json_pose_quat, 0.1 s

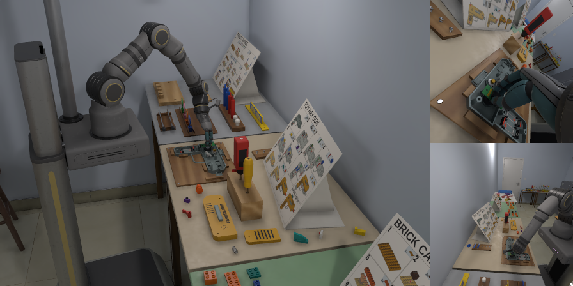R 440 33 50, 0 0 -100, -17 -99 0, 9, tips 13 28 105, 20 50 106, 6 51 105. Base. Camera -127 -1506 901, 32 83 -46, 93 -37 -1
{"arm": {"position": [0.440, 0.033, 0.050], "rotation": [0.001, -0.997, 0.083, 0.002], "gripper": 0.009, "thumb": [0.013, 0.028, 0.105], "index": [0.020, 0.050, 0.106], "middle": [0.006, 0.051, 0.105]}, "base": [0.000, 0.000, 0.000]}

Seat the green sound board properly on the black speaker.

{"arm": {"position": [0.440, 0.033, 0.048], "rotation": [-0.017, -0.996, 0.089, -0.005], "gripper": 0.000, "thumb": [0.014, 0.040, 0.101], "index": [0.019, 0.044, 0.103], "middle": [0.005, 0.045, 0.103]}}
